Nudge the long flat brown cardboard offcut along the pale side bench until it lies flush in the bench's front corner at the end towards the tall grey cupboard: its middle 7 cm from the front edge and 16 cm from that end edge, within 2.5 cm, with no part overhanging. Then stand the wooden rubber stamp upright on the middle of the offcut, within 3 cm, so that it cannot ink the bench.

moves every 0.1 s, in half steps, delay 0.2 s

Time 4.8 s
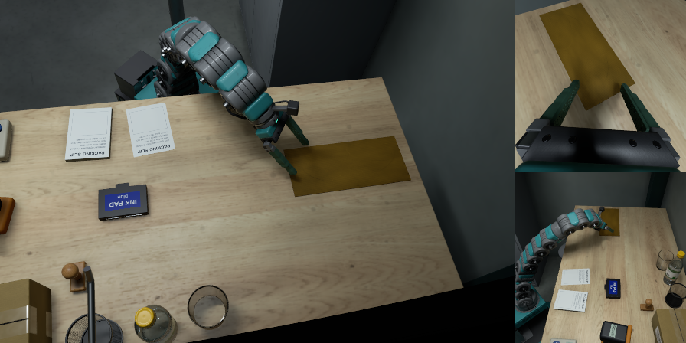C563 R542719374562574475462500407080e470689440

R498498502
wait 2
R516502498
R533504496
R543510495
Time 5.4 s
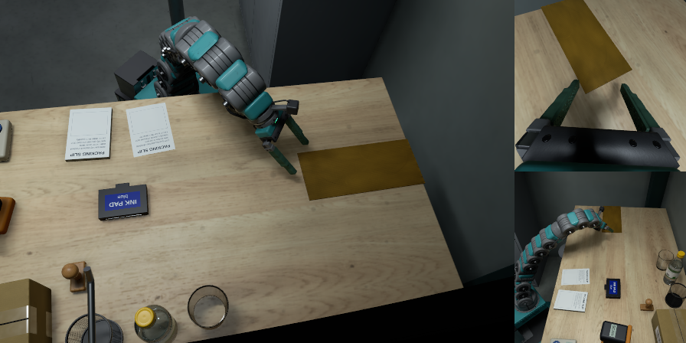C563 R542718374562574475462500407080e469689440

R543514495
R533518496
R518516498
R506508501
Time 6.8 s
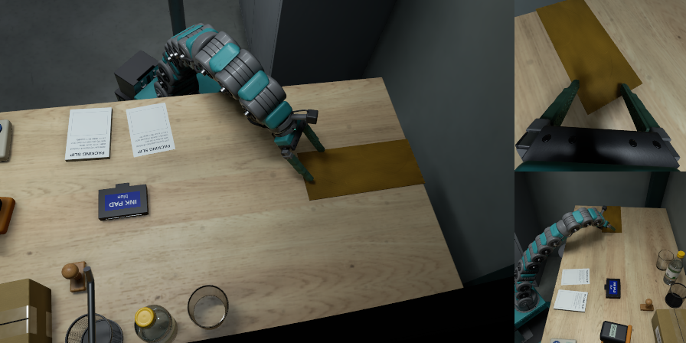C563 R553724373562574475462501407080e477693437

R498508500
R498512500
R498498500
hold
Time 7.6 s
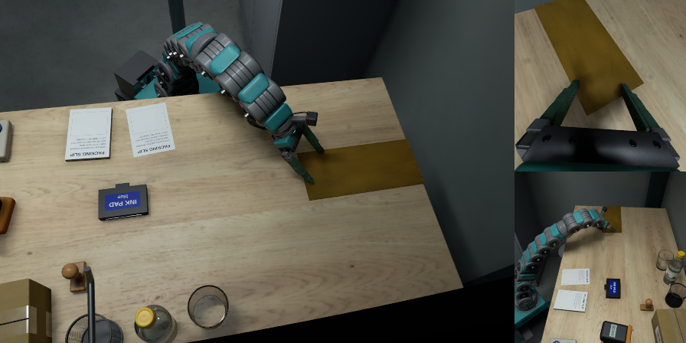C563 R554726372562574475462500407080e477693438

hold
R498502502
R498504504
R496504516
R492504531502500502500
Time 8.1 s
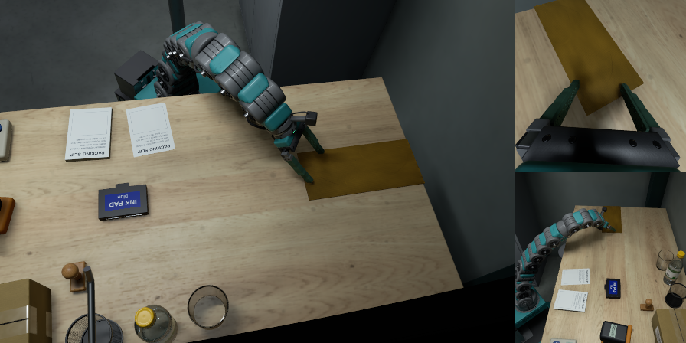C563 R554726372562574475462500407080e477693438

R488504547
R487504559502500504500
R483504571
R483504576
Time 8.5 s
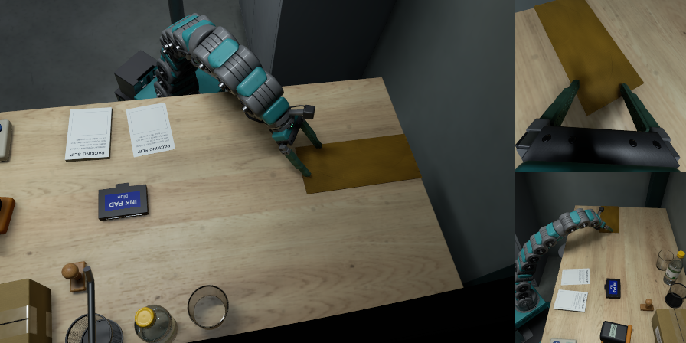C563 R552726378562574474462500408080e474690443

R480504578502500504500
R482504578
R482504578503500504500
R482504578
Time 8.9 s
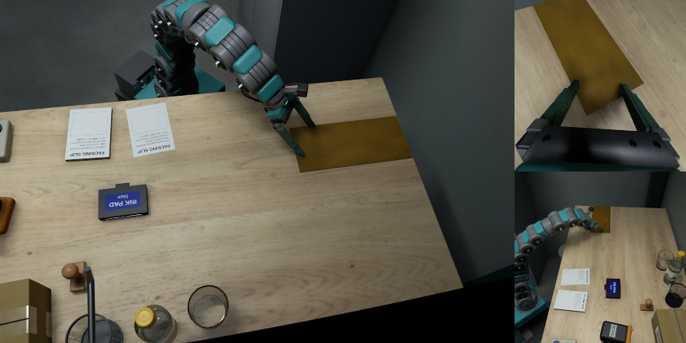C563 R548726394561575474461500408080e468684458

R483504576
R483504576
R483504571502500504500
R487504559
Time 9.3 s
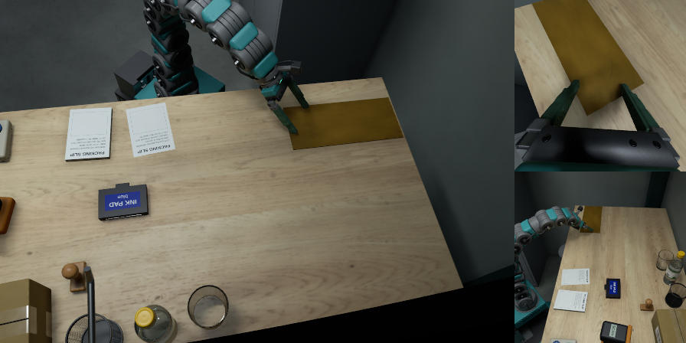C563 R545726410560576474461500408080e462681472

R491504543
R492504529
hold
R500504504
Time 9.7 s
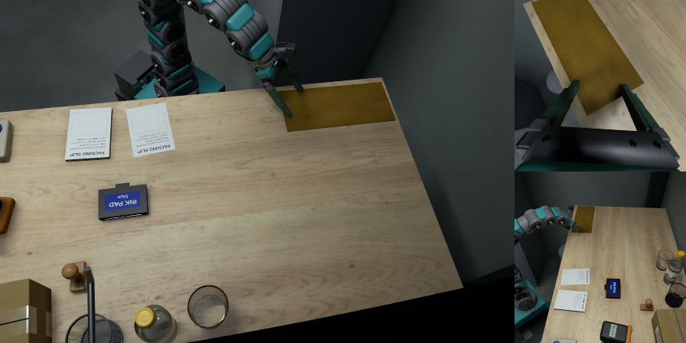C563 R542726423559577474460500408079e458680484

hold
hold
R493478493500498500500
R484456484500500498500
R466448466498506496500
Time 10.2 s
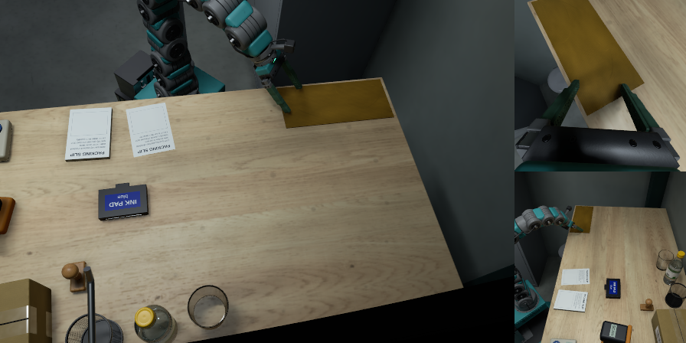C563 R541726425559577475460500408079e458680485

R450456448495514493500
R438464432493518491500
R428472427493520491500
R425476422493522493500
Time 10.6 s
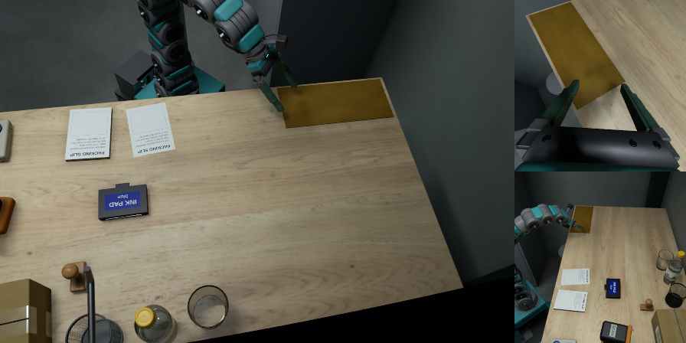C563 R535716417560575470456500410080e454678483

R425478422493522493500
R425480422493520495500
R425480424493520495500
R425478424491522495500
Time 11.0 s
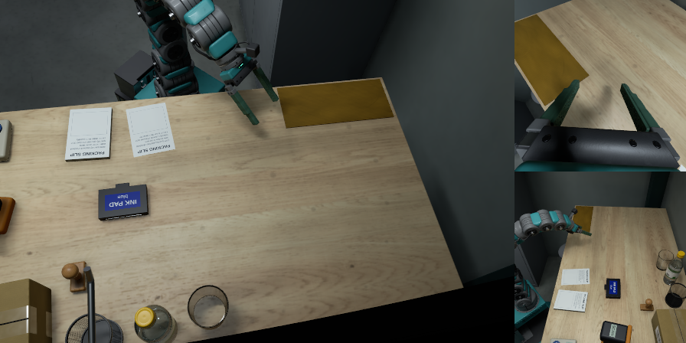C563 R519711401559569458442499418080e446678480

R425480422491522495500
R425480422491520495500
R425480422490520497500
R425482422490522497500e479506471
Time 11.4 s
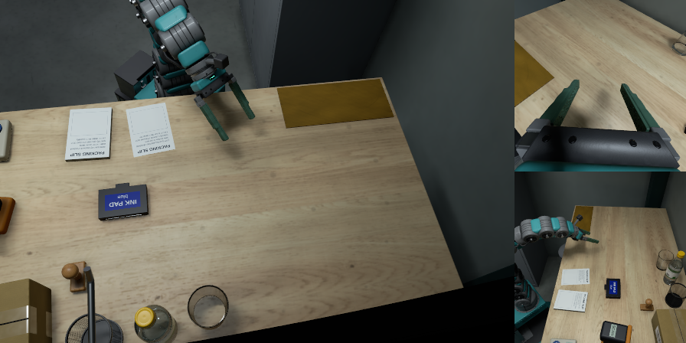C563 R502706384554564445431497428080e441679476

R423484422490522497500
R423486424490522497500
R423490424488522497500
R425496422488522497500
